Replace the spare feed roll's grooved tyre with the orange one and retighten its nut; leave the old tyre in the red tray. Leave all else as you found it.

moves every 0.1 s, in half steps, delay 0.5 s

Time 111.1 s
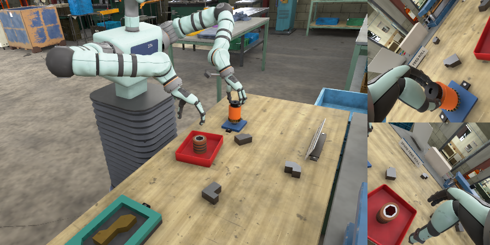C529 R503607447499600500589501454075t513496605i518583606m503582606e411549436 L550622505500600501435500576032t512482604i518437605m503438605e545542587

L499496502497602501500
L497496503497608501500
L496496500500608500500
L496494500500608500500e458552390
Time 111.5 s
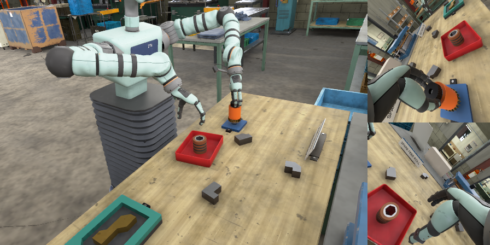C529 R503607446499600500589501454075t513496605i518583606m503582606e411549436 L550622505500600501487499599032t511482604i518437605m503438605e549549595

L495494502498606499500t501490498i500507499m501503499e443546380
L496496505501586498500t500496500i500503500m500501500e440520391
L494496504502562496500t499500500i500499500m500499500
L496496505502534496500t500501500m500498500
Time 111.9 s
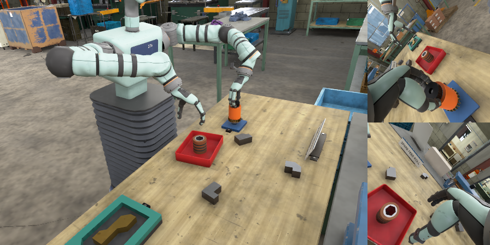C529 R503607447499600500589501454075t513496605i518583606m503582606e411550436 L550622505500600500564500577032t512482604i518437605m503438605e550568591

Lt500501500i500497500m500497500
L498496504501502498500t500501500i500497500m500497500
Lt500505500i500494500m500495500
Lt500506499i500496500
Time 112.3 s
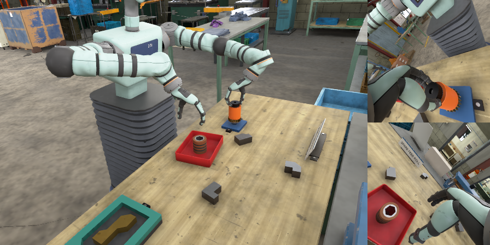C529 R503607446499600500589501454075t513496605i518583606m503582606e411549436 L550622505499600499599501512033t512483605i518437605m503438605e540577569

Lt500504500i500498500
L498496506501494498500
L498496506501458498500e525528543
L498496506500416500500
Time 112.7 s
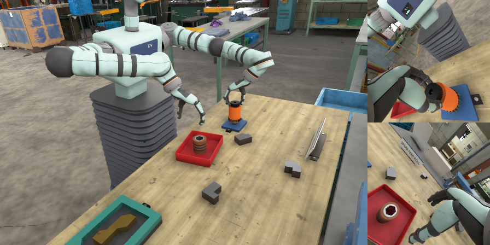C529 R503607447499600500589501454075t513496605i518583606m503582606e411549436 L550622505499600499600501496038t512486605i518435605m503435605e536575563

L499496506500396500500
L499496506499392502500
L498496504497392501500
L497496501498392499500
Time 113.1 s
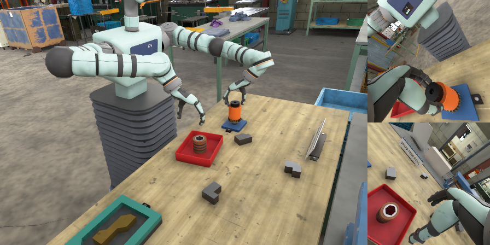C529 R503607446499600500589501454075t513496605i518583606m503582606e411549436 L550622504500600500600500497047t512491605i518431605m503432605e537575564

L497496501498392499500
L497498501497394501500
L497498501497394501500e506488518
L497496501497394501500
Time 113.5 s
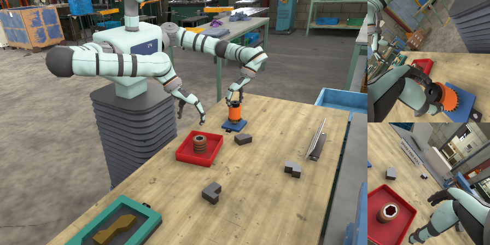C529 R503607447499600500589501454075t513496605i518583606m503582606e411549436 L550622505501600501582498557047t512491605i518431605m503431605e546584586

L499496502498394499500
L499496502500392500500
L498496499500390500500
L498496499501392498500
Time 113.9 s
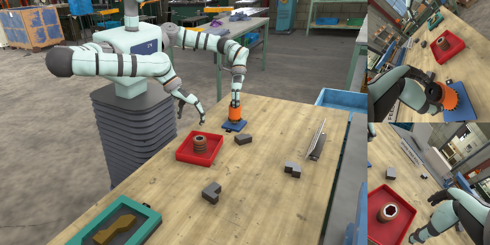C529 R503607447499600500589501454075t513496605i518583606m503582606e411549436 L550622505501600502514498599047t512491605i518431605m503431605e550582601

L499496502501392498500e476462409
L499496502503394499500e471442411
L499494502503412499500
L495496502503434499500e466424433
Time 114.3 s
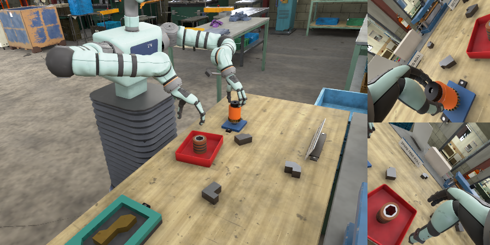C529 R503607447499600500589501454075t513496605i518583606m503582606e411549436 L550622505499600500429499571047t512491605i518431605m503431605e550579595

L494500504502442501500e445372426
L500494504502444501500t501496500i500503500m500503500e425374422
L505490504500448500500t501491500i500509500m500509500e424418435
L503492503498456499500t501497500i500502500m500501500e436458446
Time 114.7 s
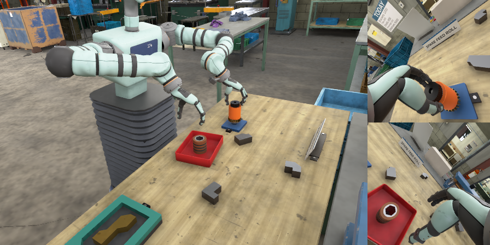C529 R503607446499600500589501454075t513496605i518583606m503582606e411549436 L550622505499600500400499496047t512491605i518431605m503431605e545571577

L503494503500474500500t500494499i499504500m500501500e460484467
L500496504500500500500t500491498i499506499m500501499
L500496504500546500500t501488498i499509499m500505499
L500498504500588500500t500490498
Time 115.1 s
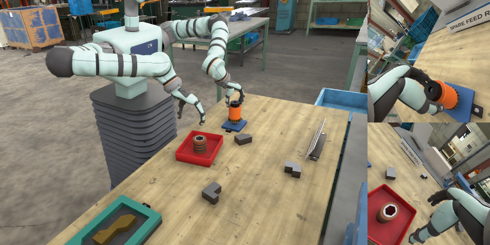C529 R503607446499600500589501454075t513496605i518583606m503582606e411549436 L549622505499600501413500451046t512490605i518432605m503432605e533548561

L498496506500606500500t500489498
L498496506500608500500i500507499
L498498504500608500500
L498498504500610500500
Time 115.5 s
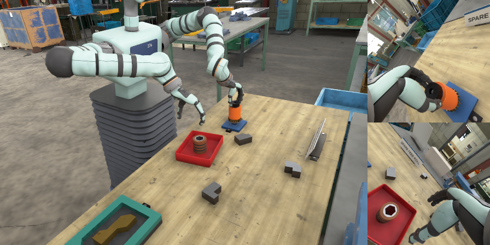C529 R503607446499600500589501454075t513496605i518583606m503582606e412549436 L550622504500600500424499435035t513484604i518436605m503436605e524540554

L498496504497610501500e552528592
L498496504497606501500
L498498504500598500500
L498498504500592500500
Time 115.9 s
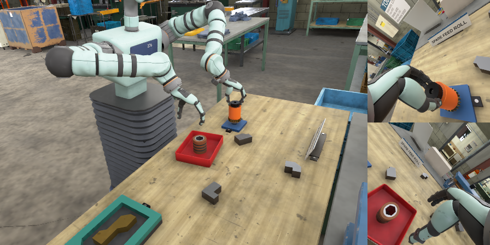C529 R503607446499600500589501454075t513496605i518583606m503582606e411549436 L550622505500600500400500502033t514483604i517437605m503438605e534537568

L498496504499586502500
L499496502497582501500e522564531
L499498502498582499500e525602528
L501498503500590500500
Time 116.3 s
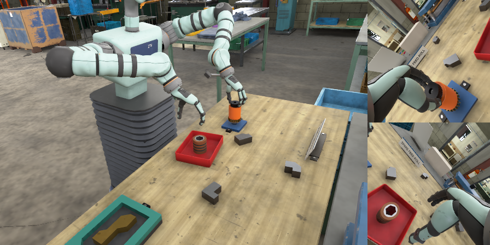C529 R503607447499600500589501454075t513496605i518583606m503582606e411550436 L550622505500600501434499575033t513482604i518437605m503437605e545541587

L499496502499602502500
L497496503497608501500
L497496501497608501500e477558416
L497496501500608500500e459554393
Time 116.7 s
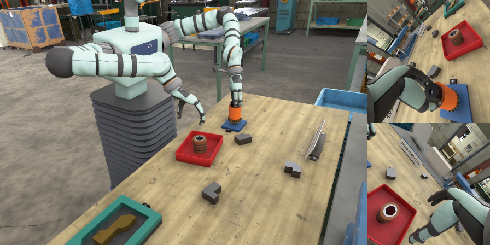C529 R503607446499600500589501454075t513496605i518583606m503582606e411549436 L550622505500600502486498599033t512483604i517437605m503437605e549549595

L497496503501606498500t500492499i500506499e442544377
L495496502501588498500t500497500i500503500m500501500e439520389
L495498502501562498500t500501500i500499500m500499500
L496496505502534496500t500501500m500498500
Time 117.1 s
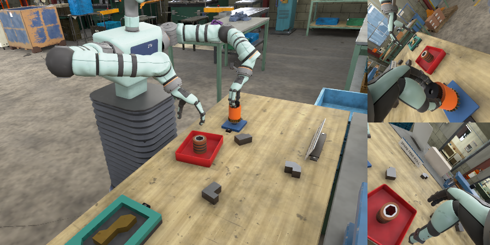C529 R503607447499600500589501454075t513496605i518583606m503582606e411549436 L550622505500600501555499583033t513483604i518437605m503437605e550568591

L496496505502512496500t499501500i500497500m500497500
Lt499501500i500497500m500497500
Lt499505500i500495500m500495500
Lm500497500
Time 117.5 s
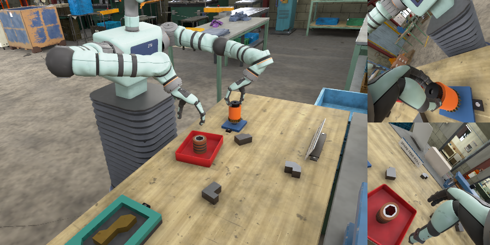C529 R503607446499600500589501454075t513496605i518583606m503582606e411549436 L550622505499600499599501512034t513484605i518437606m503437605e540577569

hold
L498498506500492500500m501499500
L498498506502454501500e524530545
L500496504500414500500
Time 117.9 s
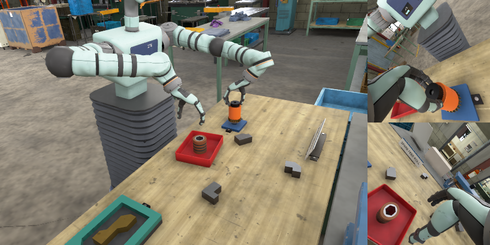C529 R503607447499600500589501454075t513496605i518583606m503582606e411549436 L550622505500600499600500496039t514486605i518435606m503435605e537575564

L502496505498396499500
L499496506498392499500
L498496504499392502500
L499496502497392501500
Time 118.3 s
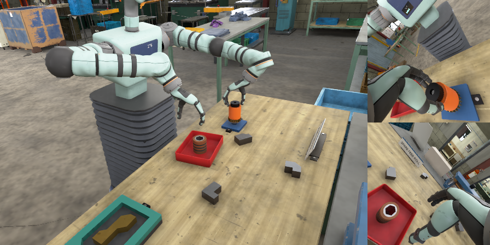C529 R503607446499600500589501454075t513496605i518583606m503582606e411549436 L550622504500600500600500497046t513490605i518431606m503432605e537576565

L497498501497392501500
L497496503497394501500e509488541
L497496503500394500500
L499498502500392500500
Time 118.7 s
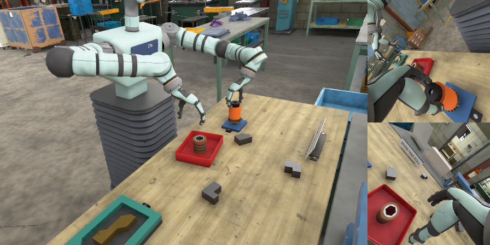C529 R503607447499600500589501454075t513496605i518583606m503582606e411549436 L550622505501600501575498566047t513491605i518431606m504431605e547584587

L500496500498392499500
L498496499498392499500
L497496501500392500500
L499496502500392500500
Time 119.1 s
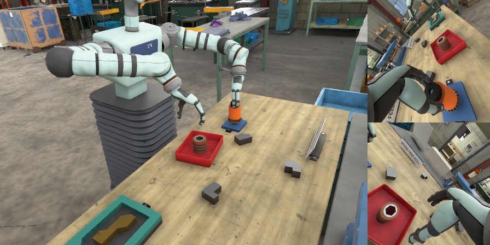C529 R503607447499600500589501454075t513496605i518583606m503582606e411549436 L550622505500600501502499600047t513491605i518431606m504431605e550583601

L499498502501392498500
L499496502503396499500t500497500i500503500m500503500e469448410
L499494502503418499500t500491500i500508500m500508500
L495496502503442499500t500498500i500501500m499500500e472444444
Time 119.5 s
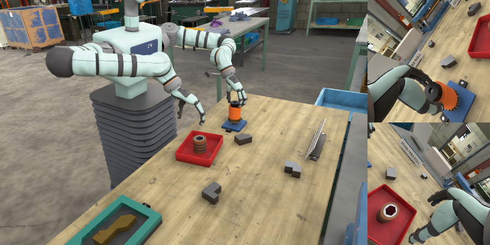C529 R503607447499600500589501454075t513496605i518583606m503582606e411549436 L550622505499600501428499569047t513491605i518431606m504431605e550579594

L497496503500460500500t500494499i500504499m500502500e472428453
L500494504500478500500t500497500i500501500m500504500e480442472
L500494504500514500500t500496500i500501500m500505500
L500496504500566500500t500501500m500505500
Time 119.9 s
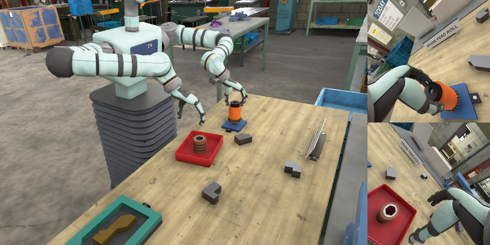C529 R503607446499600500589501454075t513496605i518583606m503582606e411549436 L550622505499600500400499495046t513490605i518431606m504432605e545571576

L500496504499598502500t499498500i500503500m500501500
L500498504499606502500t500493498i500506499m500502499
L499498502498606499500t500488498i500508499m500503499e532538588
L497496501498608499500t500488498i499508499
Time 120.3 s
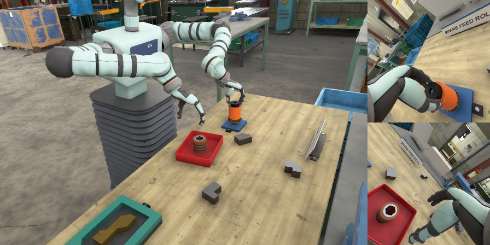C529 R503607446499600500589501454075t513496605i518583606m503582606e411549436 L550622505500600500407500463036t513484604i518436605m503436605e540557567

L497496501500608500500t500488498i499509499m500504499
L497498501500608500500m501505499
L497498501499608502500i500509498
L497498501499608502500t502489498
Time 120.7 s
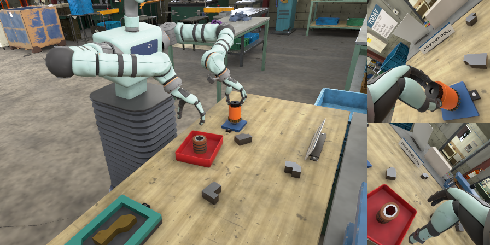C529 R503607447499600500589501454075t513496605i518583606m503582606e411549436 L550622505499600501403499526034t513483605i518436605m503438605e548564582

L499496502498608499500
L497496501498608499500
L497498503500608500500
L497496503500608500500
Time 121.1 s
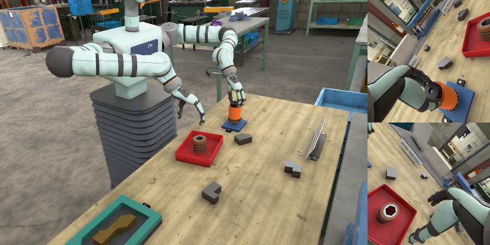C529 R503607447499600500589501454075t513496605i518583606m503582606e411549436 L550622505500600501445499583032t512482604i517437606m503438605e551569598

L495496502499608502500
L495496502500608500500
L497494503498598499500t501494499i500504499m500502499e446498383
L496496505501582498500t499500500i500499500m500499500
